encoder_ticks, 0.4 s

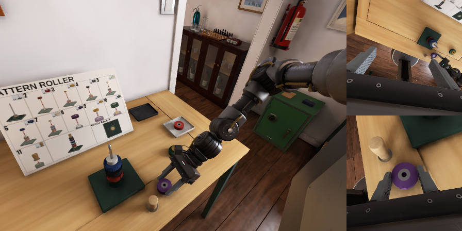R joints 55 51 -119 108 5 -8 -132, 383 -173 19, 26 70 -67, 94 -34 0, 51. L joints 136 8 -128 76 -74 51 150, 571 158 513, 0 0 -100, 0 -100 0, 110. Torso joints 845. Camera 205 89 582, 45 -64 -62, -76 -64 11
2675,2632,697,3281,2099,1953,545,51,3593,2136,590,2917,1209,2626,3757,110,845

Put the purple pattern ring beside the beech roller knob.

2675,2631,698,3278,2096,1959,551,66,3593,2136,590,2917,1209,2626,3757,110,845
